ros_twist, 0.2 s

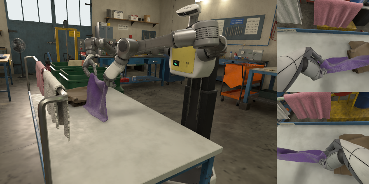R 671 -223 1020, -39 60 -70, 84 -9 -54, 0, tips 19 53 131, 20 64 136, 4 57 133, -11 55 131. L 667 17 1020, -36 -62 -70, -83 -13 54, 0, tips 18 -47 133, 25 -61 135, 5 -55 135, -11 -53 131. Base. Camera 1077 911 1236, -53 -81 -26, -84 54 4

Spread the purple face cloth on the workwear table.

right_twist: {linear: {x: -0.094, y: 0.002, z: -0.084}, angular: {x: -0.03, y: 0.13, z: -0.01}}
right_gripper: {position: 0.000}
right_thumb: {thumb_x: 0.000, thumb_y: 0.000, thumb_z: 0.000}
right_index: {index_x: 0.000, index_y: 0.000, index_z: 0.000}
right_middle: {middle_x: 0.000, middle_y: 0.000, middle_z: 0.000}
right_ring: {ring_x: 0.000, ring_y: 0.000, ring_z: 0.000}
left_twist: {linear: {x: -0.091, y: 0.004, z: -0.083}, angular: {x: 0.02, y: 0.12, z: -0.04}}
left_gripper: {position: 0.000}
left_thumb: {thumb_x: 0.000, thumb_y: 0.000, thumb_z: 0.000}
left_index: {index_x: 0.000, index_y: 0.000, index_z: 0.000}
left_middle: {middle_x: 0.000, middle_y: 0.000, middle_z: 0.000}
left_ring: {ring_x: 0.000, ring_y: 0.000, ring_z: 0.000}
cmd_vel: {linear: {x: 0.000, y: 0.000}, angular: {z: 0.00}}
